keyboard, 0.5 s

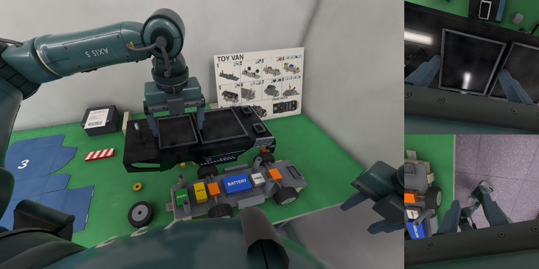R 327 357 113, 1 100 1, 55 1 -83, 42. L -61 284 302, -1 100 1, 97 0 24, 102. Base. Head 16 46. Camera 512, 0 72 70, 100 0 0

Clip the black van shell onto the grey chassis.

L> d81 f3 s69 x10
